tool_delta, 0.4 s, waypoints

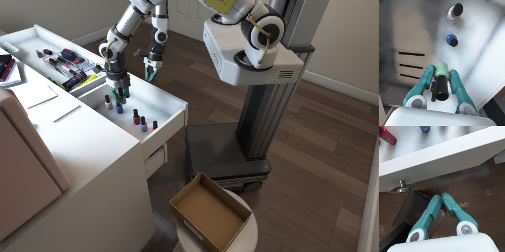R -159 570 870, -25 91 -34, -80 0 60, 0. L -233 524 673, 0 100 0, 60 0 80, 25. Camera 1252, 3 71 71, 100 -4 0

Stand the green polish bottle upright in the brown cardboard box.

R500500500 L356481480500500500475
